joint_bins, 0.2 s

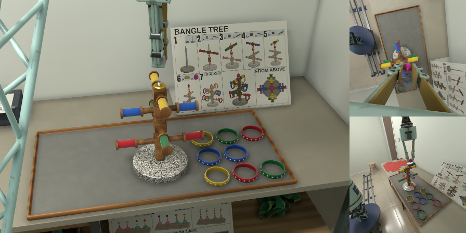R joints 26 30 93 0 54 -96, 747 -347 1149, 4 -2 -100, 94 -33 4, 29. Torso joints 144. Camera -222 -197 1642, 80 -16 -57, -19 -98 1

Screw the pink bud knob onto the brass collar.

126 125 139 129 125 118 29 128
